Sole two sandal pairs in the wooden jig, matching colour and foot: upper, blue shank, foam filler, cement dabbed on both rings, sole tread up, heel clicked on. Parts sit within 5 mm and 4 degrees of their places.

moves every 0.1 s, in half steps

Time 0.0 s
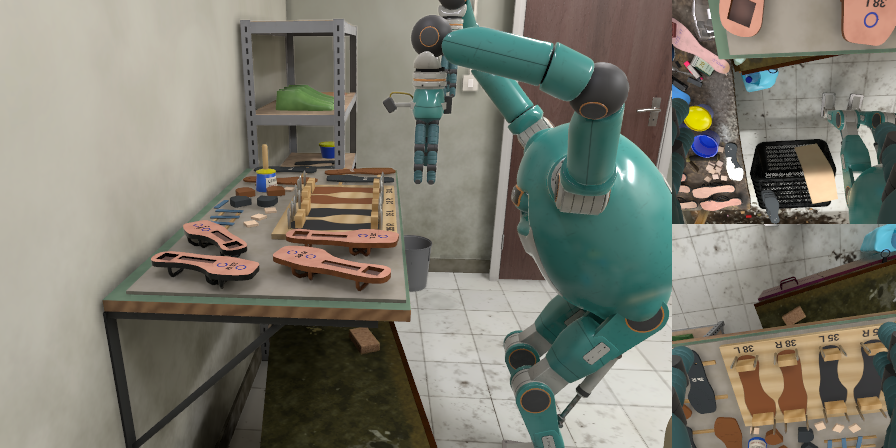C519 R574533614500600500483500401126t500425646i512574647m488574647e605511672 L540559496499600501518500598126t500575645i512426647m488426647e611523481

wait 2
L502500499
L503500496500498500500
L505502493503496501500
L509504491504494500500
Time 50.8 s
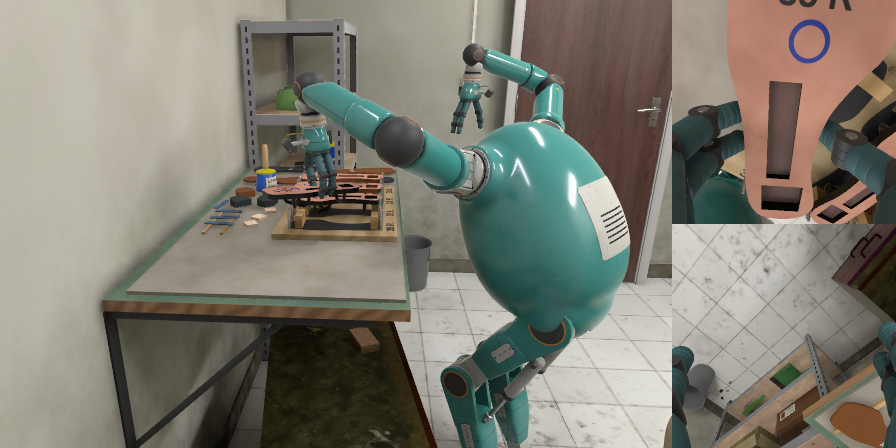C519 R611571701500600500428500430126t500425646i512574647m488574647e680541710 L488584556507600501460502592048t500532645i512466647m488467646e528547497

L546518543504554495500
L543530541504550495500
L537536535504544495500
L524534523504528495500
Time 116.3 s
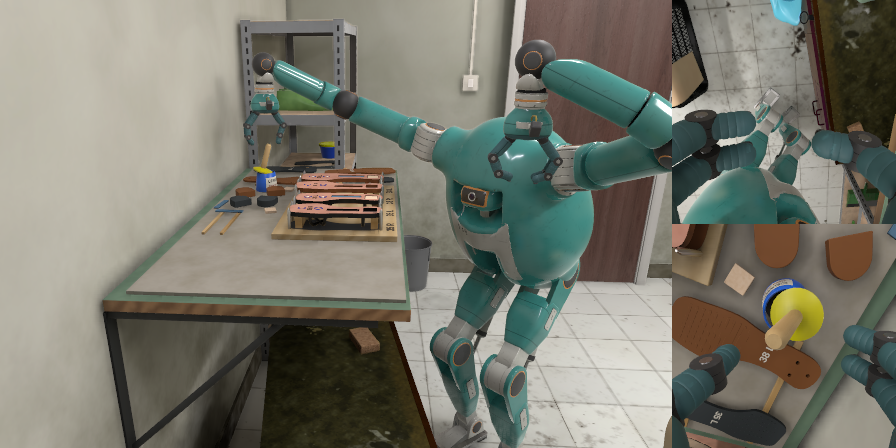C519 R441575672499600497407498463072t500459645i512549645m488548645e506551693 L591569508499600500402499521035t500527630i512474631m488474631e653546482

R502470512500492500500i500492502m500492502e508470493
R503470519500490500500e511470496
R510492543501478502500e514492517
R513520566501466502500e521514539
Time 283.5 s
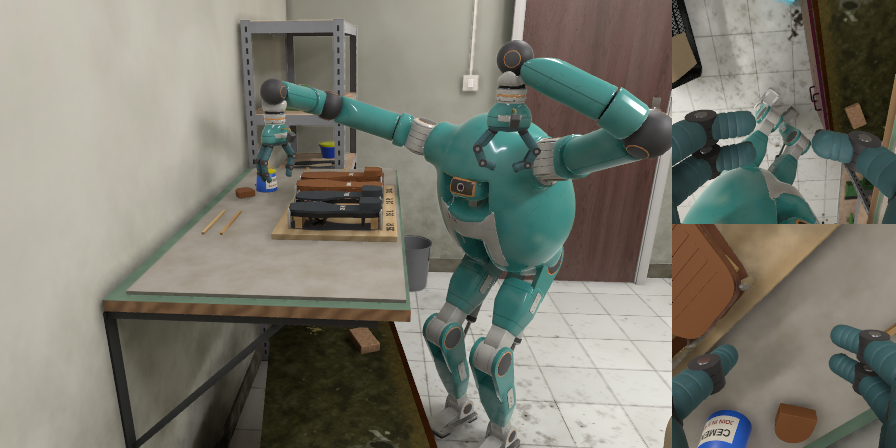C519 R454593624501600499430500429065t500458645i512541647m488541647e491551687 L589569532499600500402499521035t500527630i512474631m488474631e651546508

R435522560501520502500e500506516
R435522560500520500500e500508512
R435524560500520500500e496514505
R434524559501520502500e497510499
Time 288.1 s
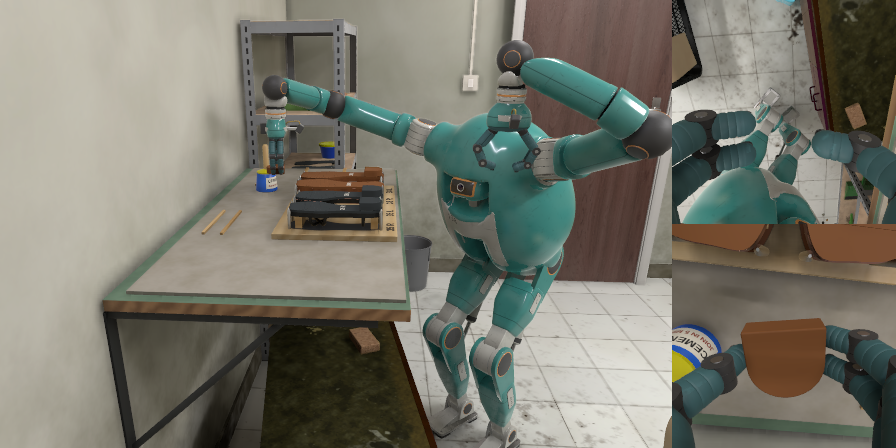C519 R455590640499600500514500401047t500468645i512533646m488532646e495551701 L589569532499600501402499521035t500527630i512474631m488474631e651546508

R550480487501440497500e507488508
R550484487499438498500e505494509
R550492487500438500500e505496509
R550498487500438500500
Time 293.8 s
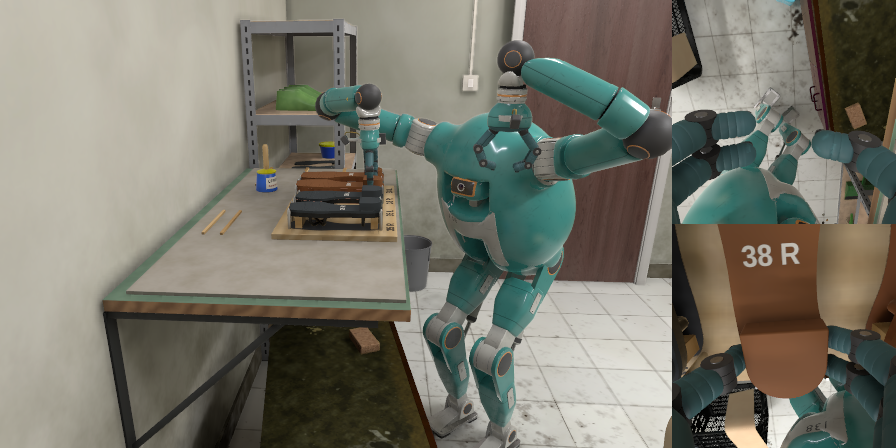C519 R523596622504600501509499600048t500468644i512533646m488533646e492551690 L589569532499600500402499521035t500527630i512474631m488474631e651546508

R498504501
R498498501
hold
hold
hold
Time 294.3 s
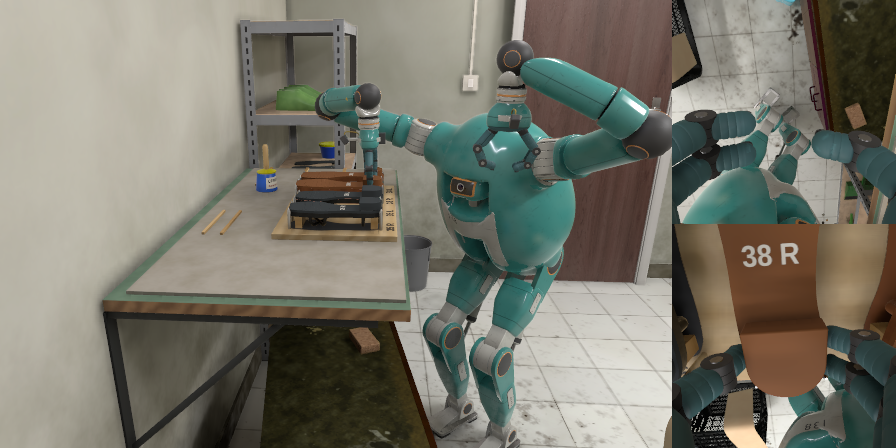C519 R523596622504600501509498600049t500468644i512533646m488533647e492551690 L589569532499600500402499521035t500527630i512474631m488474631e651546508

R500498500t500524492i500479495m500479495
Rt500509498i500493499m500493499
Rt500499500i500501500m500501500
R500496500t500498500i500502500m500502500
R500488500t500497500i500503500m500503500
R500476500t500497500i500504500m500504500
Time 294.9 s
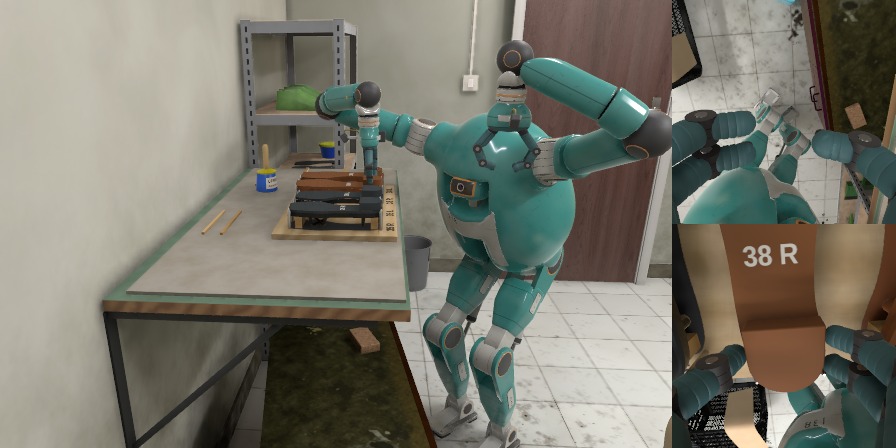C519 R523594622505600501509499600055t500464645i512536646m488536647e492551690 L589569532499600500402499521035t500527630i512474631m488474631e651546508

R500454500t500488500i500511500m500511500
R503434501t500485501i500513500m500513500
R502426499e510468493
R500428500
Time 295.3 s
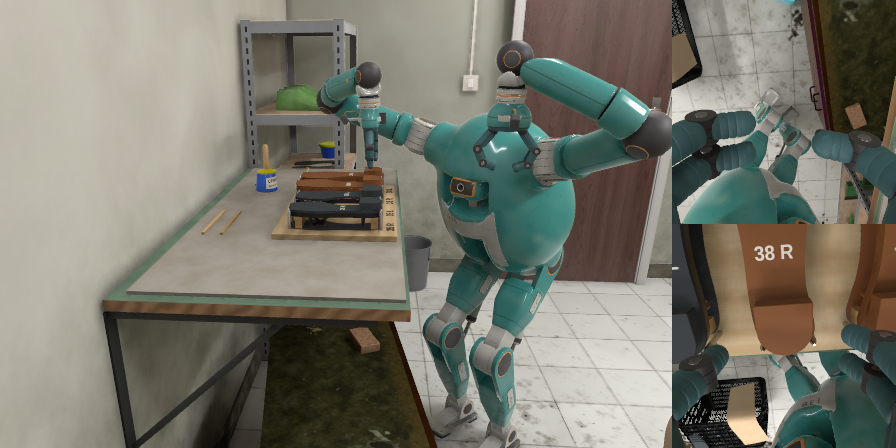C519 R523580622504600501509499600081t500450646i512549646m488548647e493546688 L589569532499600500402499521035t500527630i512474631m488474631e651546508

R500446500500500500500
R500466500
R500486500m500501500
R500496500
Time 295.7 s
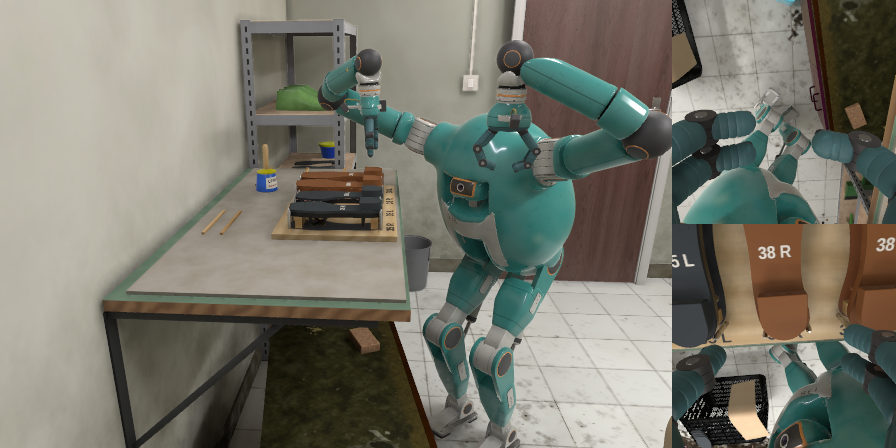C519 R523574623505600501509499600083t500449646i512550646m488550647e494543687 L589569532499600500402499521035t500527630i512474631m488474631e651547508

hold
hold
hold
hold
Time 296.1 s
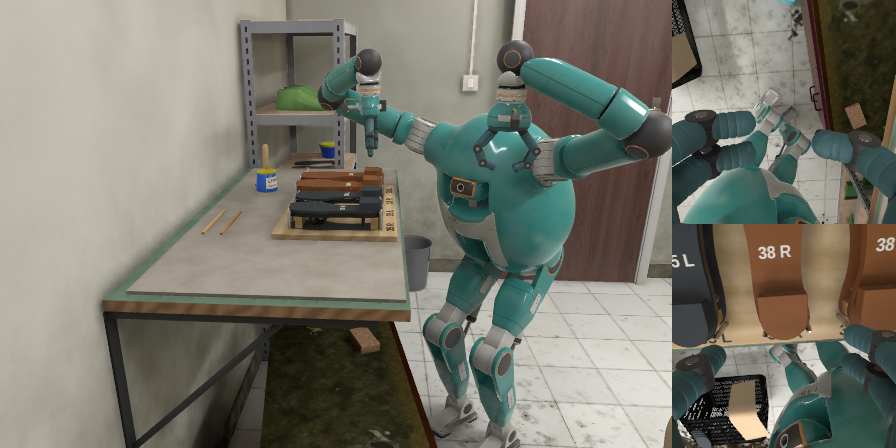C519 R523573622505600501509499600084t500449646i512550646m488550647e494543687 L589569532499600500402499521035t500527630i512474631m488474631e651547508

hold
hold
hold
hold
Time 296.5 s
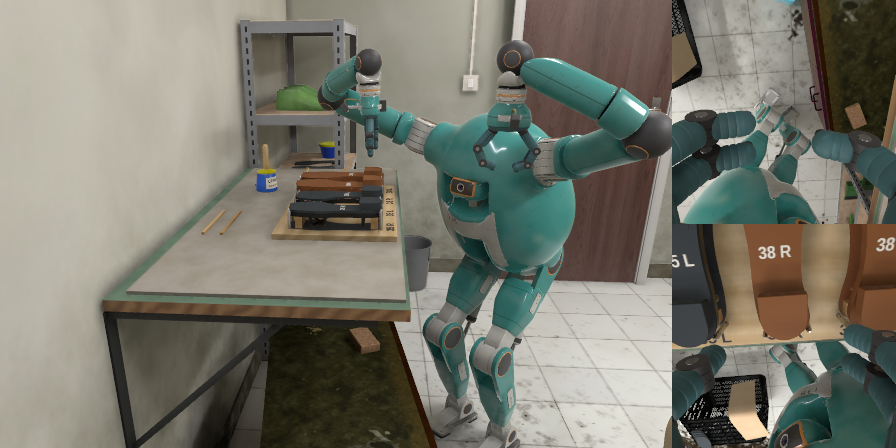C519 R523574622505600501509499600084t500449646i512550646m488550647e494543687 L589569532499600500402499521035t500527630i512474631m488474631e651547508

done
